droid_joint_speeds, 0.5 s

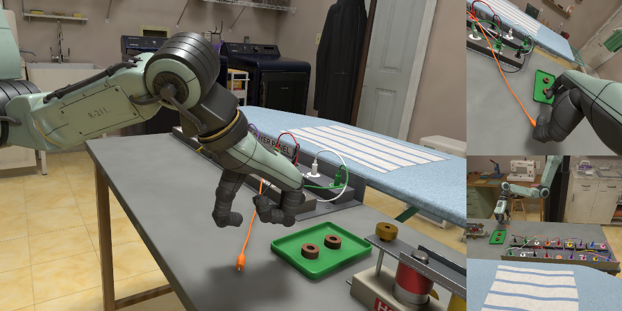R joints 56 15 97 26 -87 -35, 468 -385 63, 1 9 -100, 97 -25 -2, 26, tips 22 25 129, 22 88 130, 8 52 90, -13 48 80. Torso joints 684. Base. Camera 183 -773 329, 50 81 -31, 86 -50 6

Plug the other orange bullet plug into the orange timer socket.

[-0.21, -0.27, 0.35, -0.70, 0.26, 1.47, 0.78, 0.000, 0.000, 0.000, 0.000, 0.000, 0.000, 0.000, 0.000, 0.000, 0.000, 0.000, 0.000, 0.000, 0.000, 0.000, 0.000]
